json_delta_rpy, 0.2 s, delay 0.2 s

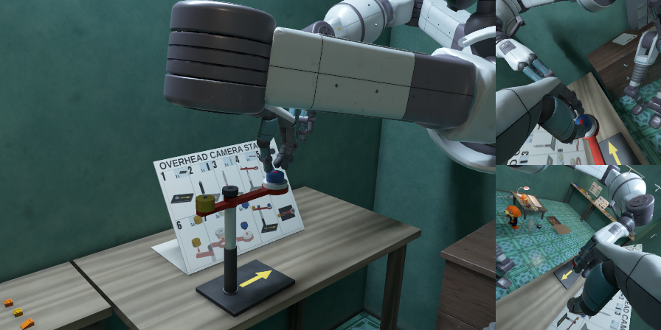R 505 -48 343, 1 0 -100, -9 100 0, 60, tips 21 18 153, 34 98 155, 9 98 154. L 503 117 300, -1 0 -100, 26 97 0, 22, tips 21 -37 153, 34 -79 155, 9 -80 155. Camera 33 1043 627, 48 -82 -31, -86 -51 1

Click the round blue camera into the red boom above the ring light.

{"left": {"grip": 0.05, "thumb": {"thumb_x": 0.1, "thumb_y": -3.1, "thumb_z": 0.0}, "index": {"index_x": 0.0, "index_y": 2.9, "index_z": 0.0}, "middle": {"middle_x": 0.0, "middle_y": 3.2, "middle_z": 0.0}}}
